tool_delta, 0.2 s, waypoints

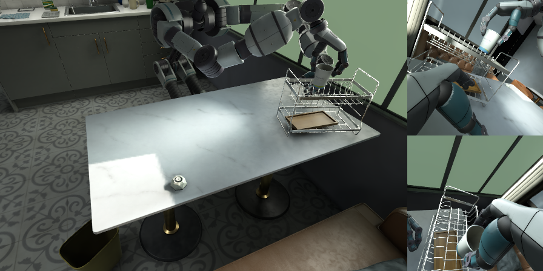R 514 393 952, 0 100 0, 93 0 -37, 58, tips 22 17 153, 30 94 155, 6 96 155. L 522 577 1156, -87 42 -26, -23 12 97, 119, tips 21 13 152, 30 -127 154, 6 -131 155. Camera 1436, 1 62 78, 100 -1 0

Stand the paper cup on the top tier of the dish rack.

R501500506500501501485t500504499i500497499m500498499 L500501500t500501499i500498499m500500500
